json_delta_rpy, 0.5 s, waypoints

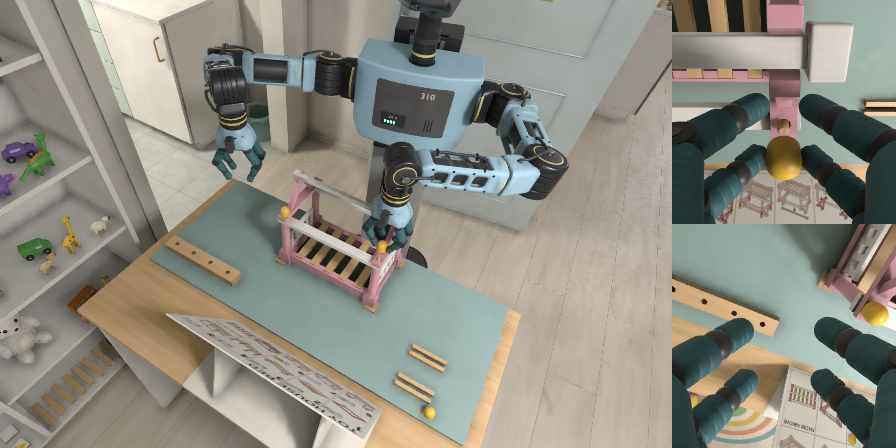R 422 -354 319, 0 0 -100, -15 99 0, 35, tips 19 -25 131, 19 26 131, -19 25 131, -19 -25 131. L 468 15 250, 0 0 -100, 27 96 0, 17, tips 19 16 131, 19 -16 131, -19 -18 131, -19 18 131. Base. Camera 1089 28 961, -66 -14 -74, -26 96 5

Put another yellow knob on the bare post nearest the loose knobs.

{"right": {"position": {"x": -0.2, "y": 0.1, "z": 0.1}, "rotation": {"roll": -0.1, "pitch": 0.0, "yaw": 0.0}, "index": {"index_x": 0.0, "index_y": -0.3, "index_z": 0.0}, "middle": {"middle_x": 0.0, "middle_y": 0.5, "middle_z": 0.8}, "ring": {"ring_x": 0.0, "ring_y": -0.7, "ring_z": -0.6}}, "left": {"position": {"x": -0.4, "y": -0.5, "z": -5.6}, "rotation": {"roll": -0.3, "pitch": 0.0, "yaw": 0.0}, "index": {"index_x": 0.0, "index_y": 0.1, "index_z": 0.0}, "middle": {"middle_x": 0.0, "middle_y": 5.5, "middle_z": -1.3}, "ring": {"ring_x": 0.0, "ring_y": -6.4, "ring_z": -1.9}}}
